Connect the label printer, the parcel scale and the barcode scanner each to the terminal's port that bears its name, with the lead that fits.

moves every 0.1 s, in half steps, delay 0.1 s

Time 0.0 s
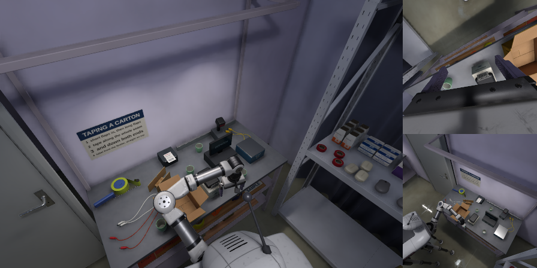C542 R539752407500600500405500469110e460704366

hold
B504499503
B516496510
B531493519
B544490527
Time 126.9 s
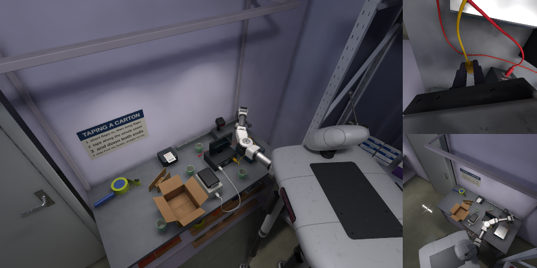C542 R580785572493600505442500419016e568732480

R572408487511520514500
R586426474510520512500
R592444458509518511500
R596462446510516508500
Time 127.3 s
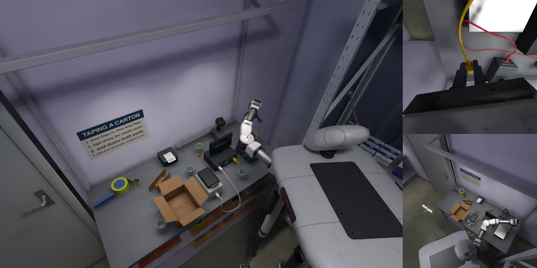C542 R595770567485598514431500427016e567723478

R600476437509514506500
R599486433506514506500
R598492431506512506500
R600494430506512506500
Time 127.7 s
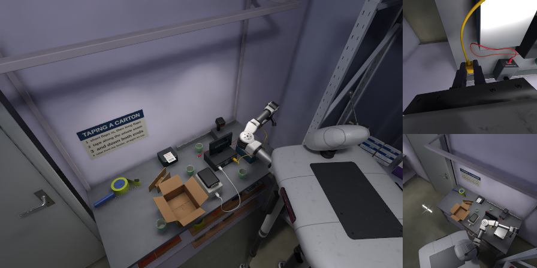C542 R616765554481596523424500435016e566718476

R598494431505512504500e522488517
R589494439505510504500e523490518
R577494446505508504500e526488519
R557496459504506502500
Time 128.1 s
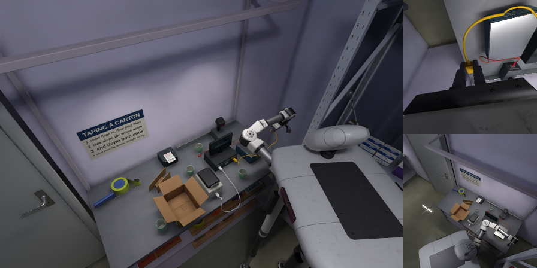C542 R636763539479593529419500441016e571715479

R536498475503504501500
R517500489
R505500497
hold
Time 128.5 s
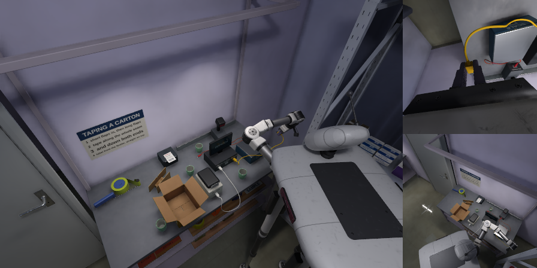C542 R643763535479593531418500443016e573714481

hold
hold
B498504500
B495510500
B492518499
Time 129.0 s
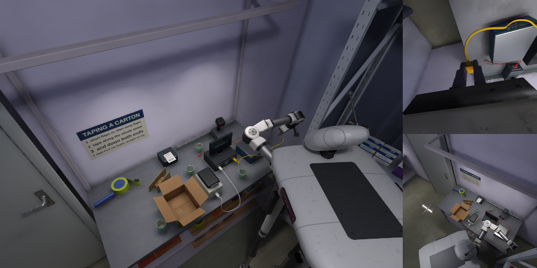C542 R642763534479593531418500443016e571714480

B489525499
B486531498
B484535498
B482538498
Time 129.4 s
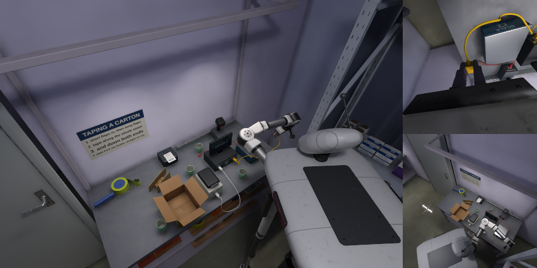C542 R631763528479593531417500444016e560714474

B481539499
B481539499
B483538498
B484535498
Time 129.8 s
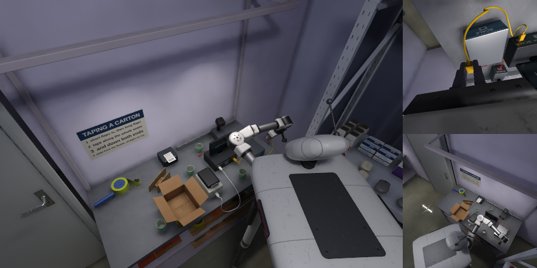C542 R615763520479593531417500444016e543714465

B486530499
B488525499
B491519499
B494512499
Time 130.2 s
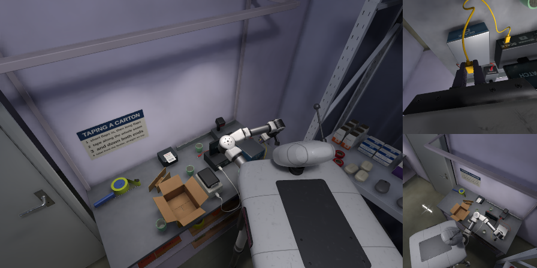C542 R604763513479593531417500445016e533714460

hold
hold
hold
hold
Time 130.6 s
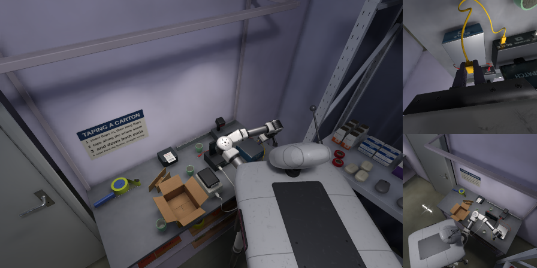C542 R602763512479593531417500445016e532714459

hold
hold
hold
R512516500
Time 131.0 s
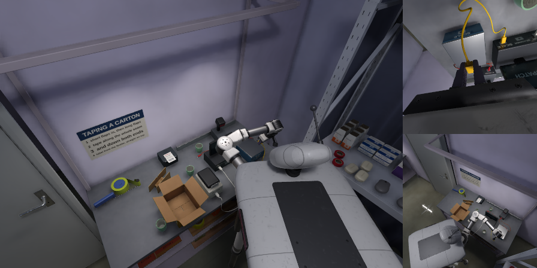C542 R602763512479593531417500445016e532714459

R524534497
R542556495501498502500
R558572494
R567584493503498501500
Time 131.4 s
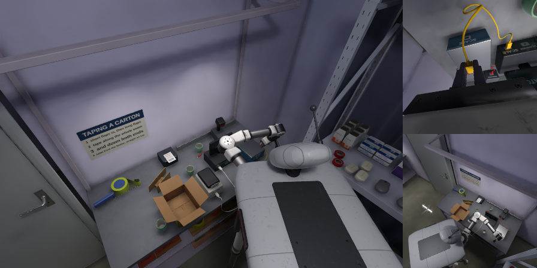C542 R610774512478592531417500444016e538718465

R567588493503496501500
R561584492
R557574493501498502500
R544556496
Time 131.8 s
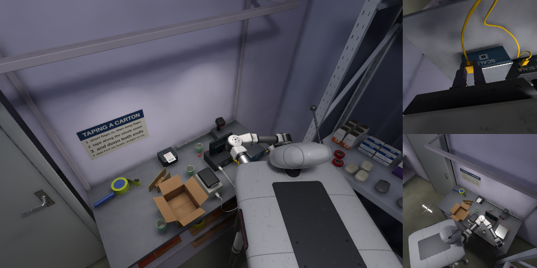C542 R625794510476592532419499441016e551726474

R528536496e526528515
R513516499502500499500
hold
hold
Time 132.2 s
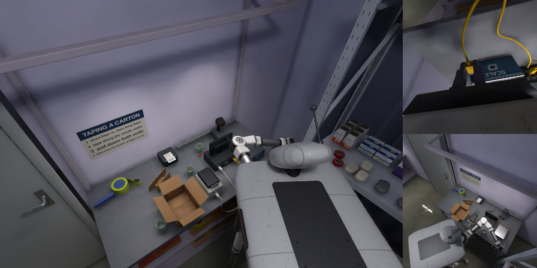C542 R628797510477592533419500441016e554730476

hold
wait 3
R486504492
R470508486
R457512480499500498500
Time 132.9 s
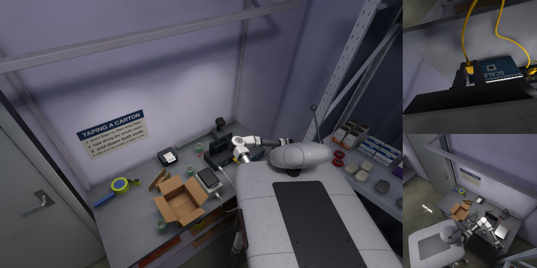C542 R625798508477592533419500441016e551730474

R448514478
R447522484497502499500
R452526492
R465522501
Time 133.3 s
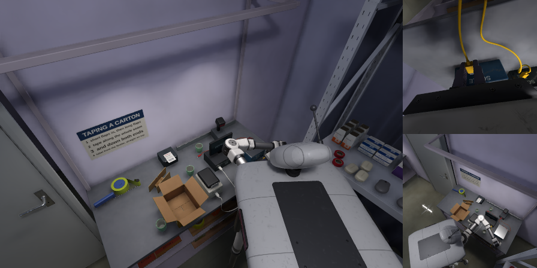C542 R614802505478592532419500442016e541730469

R478514509
R489506509
hold
hold
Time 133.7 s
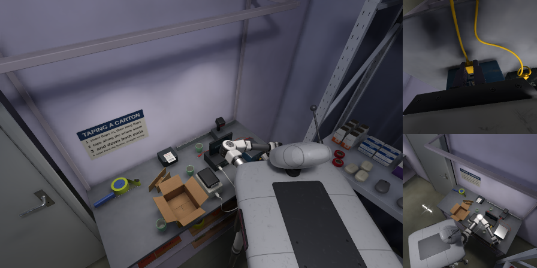C542 R611804506478592532419500442016e539731468

hold
R499500503
R497500507
R495500508
R495498508
R494498509
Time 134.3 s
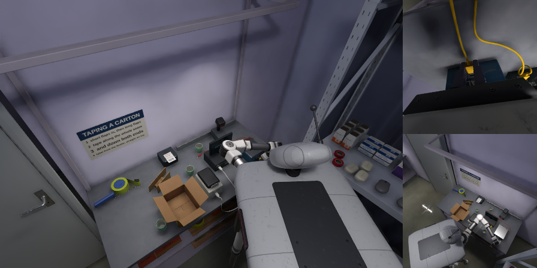C542 R610804507478592532419500442016e538731468

R494500509
R494500509
R494500509
R493498511
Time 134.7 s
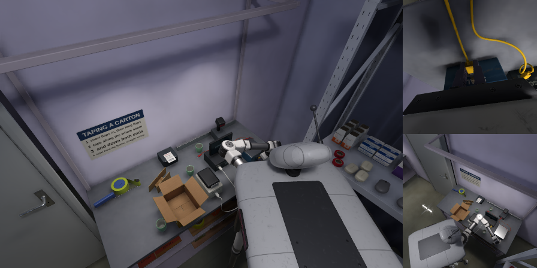C542 R610804509478593531418500442016e538731467

R490496514
R491496513
R491494513
R491496513
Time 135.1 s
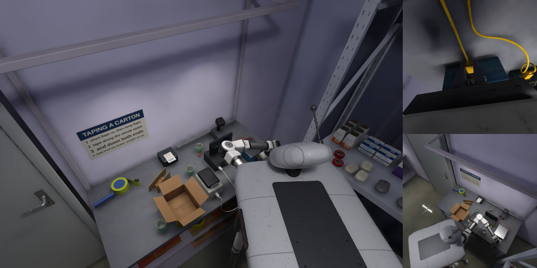C542 R609804510478593530418500442016e537731467

hold
R500498500503500501500
hold
hold
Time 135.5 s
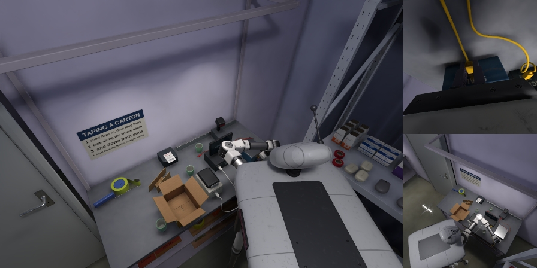C542 R609804510479593531418500442016e537731467

hold
hold
hold
R497496502502498503500
R496500505
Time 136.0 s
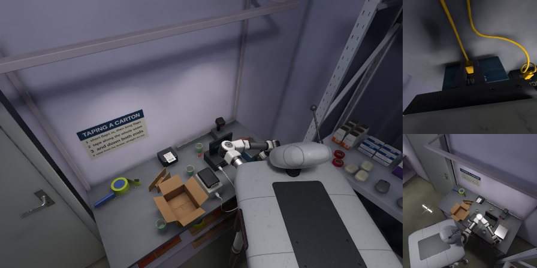C542 R609804510478593531418500442016e537731467

R494500509
R493500511503500501500
R491500513
hold
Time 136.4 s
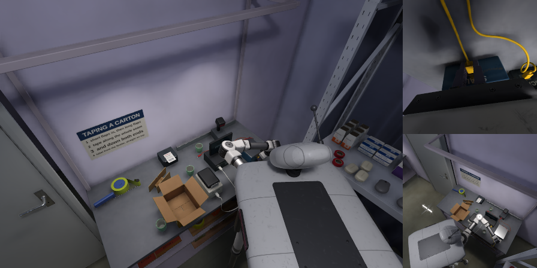C542 R608804511478592531419500442016e537731467

hold
hold
R498500501
R501500497
R502500496
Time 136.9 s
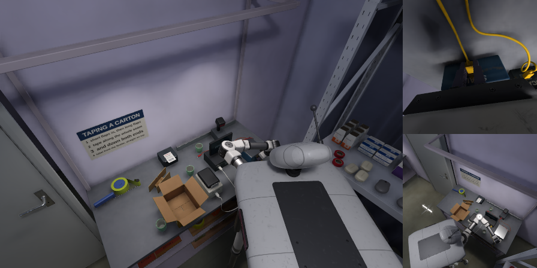C542 R608804511478592532419500442016e537731467

hold
hold
R501500497500500500511
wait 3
R502500496
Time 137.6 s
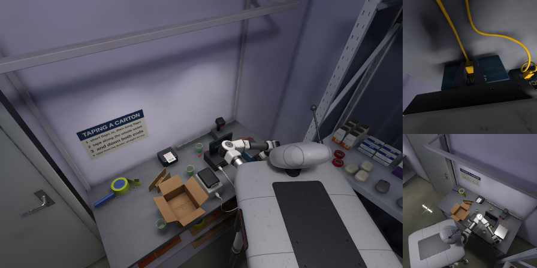C542 R608804511478592532419501442027e537731467

hold
R501492497
R504472495
R506444494
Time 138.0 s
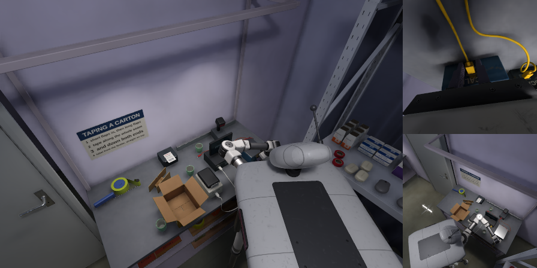C542 R608803511478592532419501442027e537729467

R501412494
R498390497497498499500
R496380498e494446483
R494376502500496500495e497450483
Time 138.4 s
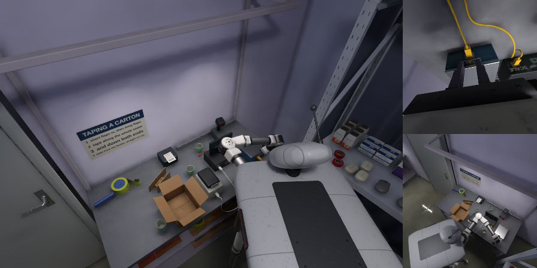C542 R609783510478592531419500441027e536718464

R488376503500494500500e497446481
R477380505497490499500
R456390509495484496500
R433406514494476494500
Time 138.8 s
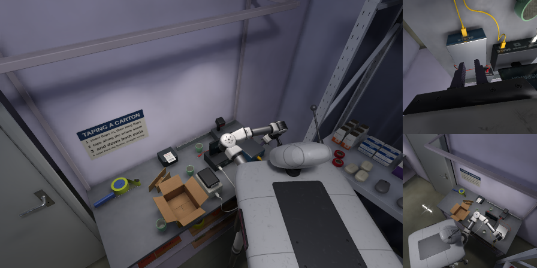C542 R605757510476593529422500437022e535707459

R407428518493466493500
R392454523492460491500
R381478525492456491500
R379494526494454490500
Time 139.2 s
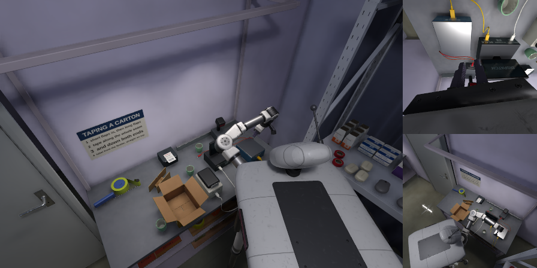C542 R584743514477596518441501419022e526704450

R379500526494454490500
R379502526495454489500
R379502526495456489500
R381504525497456488500
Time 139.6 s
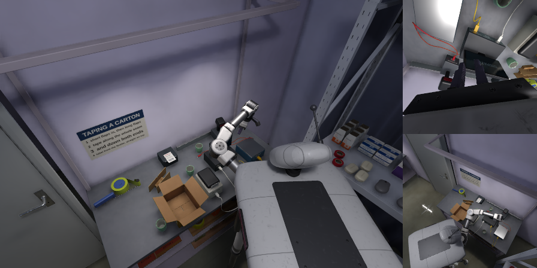C542 R558743520481598506472500404022e520707444

R382506527500454488500
R383514524500454488500
R385530520501454487500
R391546515502454489500
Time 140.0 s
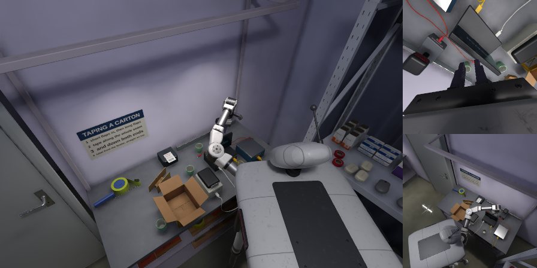C542 R532745525491600499506500400022e516712442

R398564507502456489500e480524484
R408580501505458490500
R421592495506462491500
R433602491505466492500
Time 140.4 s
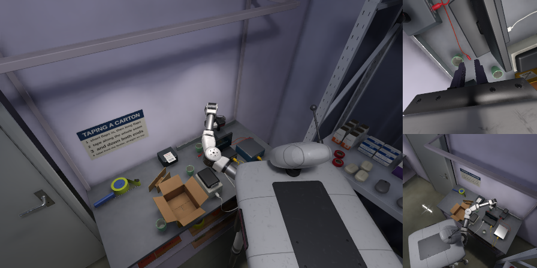C542 R511760526500600500539500408022e511720438

R439608486505468492500
R445608485505470492500
R450602484506472494500
R455588488504474495500
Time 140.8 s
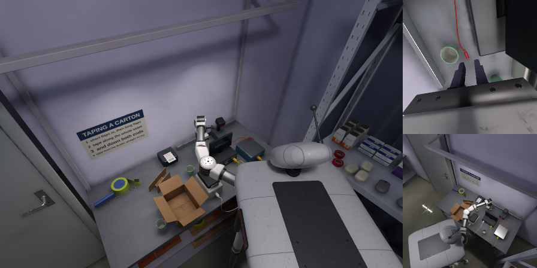C542 R498783524506600504559500419022e506732432

R466566491504482495500
R480542494503490498500
R491518496
R498502501501498502500
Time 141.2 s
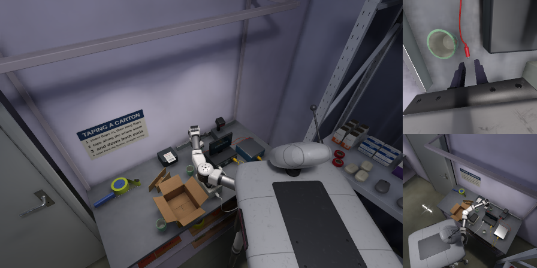C542 R492795522508599507569500427022e504738430

hold
hold
hold
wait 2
R505516504
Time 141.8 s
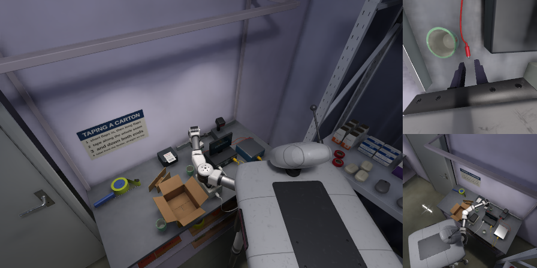C542 R492795522507599508569500428022e504738429

R507534507
R509546511498500501500
R507548512
R509546511
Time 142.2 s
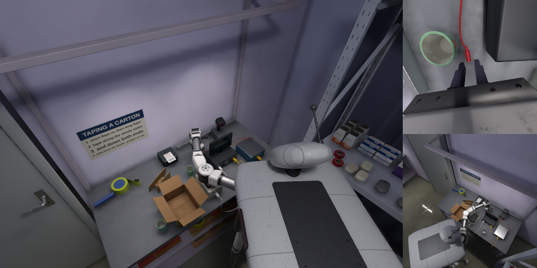C542 R494804524507600507569500428022e506742432

R507542507
R503532505
R502520503
hold
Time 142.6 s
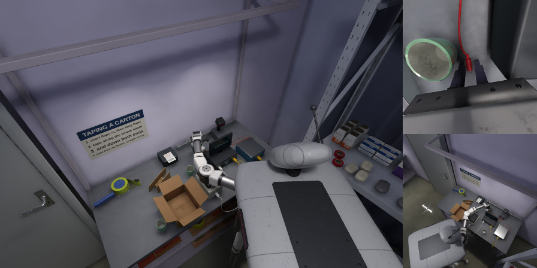C542 R495811525507600507569500428022e506745433

hold
R500504500500500500478
hold
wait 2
R501504502
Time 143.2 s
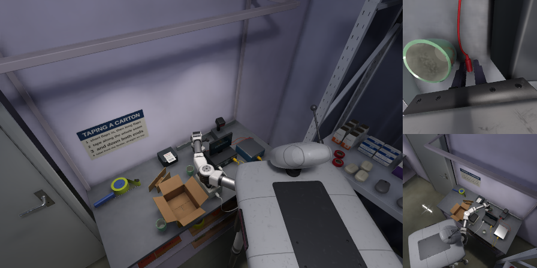C542 R495811525507600507569500428012e507745434

hold
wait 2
R499488498
R498466497
R496438493
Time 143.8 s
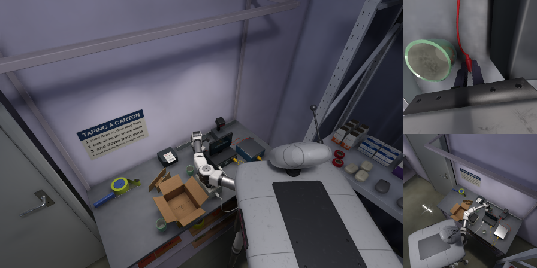C542 R495808525507600507569500428011e506744433

R497416492
R506402494500504500500
R518394498498510501500
R529394505497514502500
